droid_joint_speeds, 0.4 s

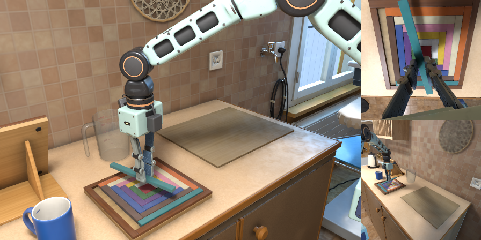R joints -35 47 -4 73 4 60 25, 543 323 85, 0 0 -100, 8 -100 0, 17. Torso joints 436. Base. Camera 37 783 513, 59 -71 -39, -77 -64 -1

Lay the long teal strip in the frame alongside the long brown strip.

[-0.24, 0.43, -0.09, -0.69, 0.09, 0.26, 0.69, 0.91, 0.000, 0.000, 0.000, 0.000]
